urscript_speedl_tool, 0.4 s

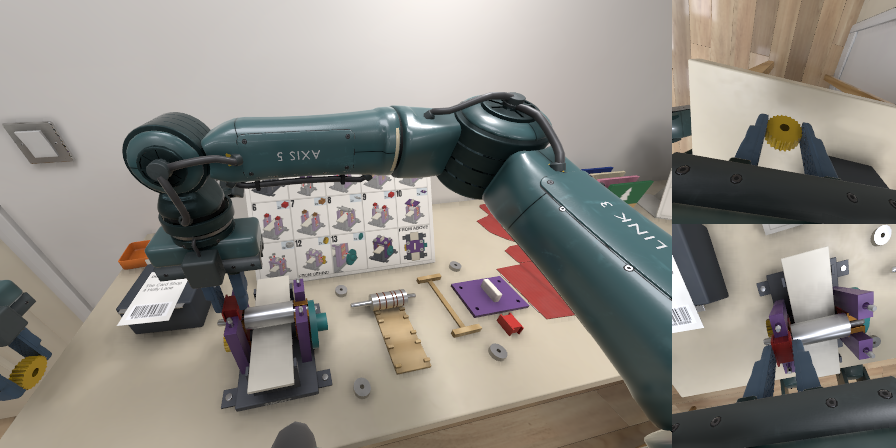R -147 284 222, -1 100 0, 98 1 18, 21. L -422 354 159, 0 100 1, -19 -1 98, 37. Base. Head -8 35. Camera 1305, 0 57 82, 100 0 0

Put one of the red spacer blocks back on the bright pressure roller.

speedl(in_tool([0.000, 0.000, 0.026, 0.00, 0.00, 0.00]), a=5) # right
rq_move(254) # right
speedl(in_tool([0.000, 0.000, 0.000, 0.00, 0.00, 0.00]), a=5) # left
rq_move(254) # left
set_base([0.000, 0.000, 0.000])
set_head([0.00, 0.00])
